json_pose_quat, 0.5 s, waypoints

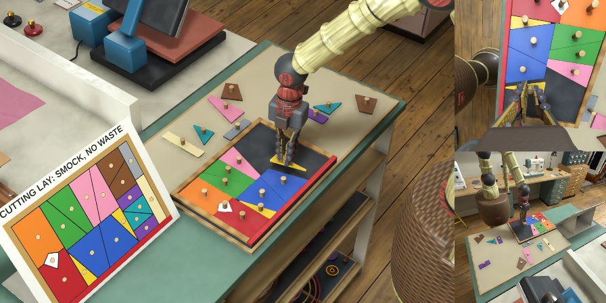R 490 185 88, 0 0 -100, 96 28 0, 12. Base. Camera -300 1231 1354, 50 -52 -69, -73 -69 -1
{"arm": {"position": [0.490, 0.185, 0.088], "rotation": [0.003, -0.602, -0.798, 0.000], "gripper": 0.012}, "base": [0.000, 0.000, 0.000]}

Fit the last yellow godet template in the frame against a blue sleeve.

{"arm": {"position": [0.489, 0.185, 0.066], "rotation": [-0.002, -0.602, -0.799, 0.001], "gripper": 0.000}}
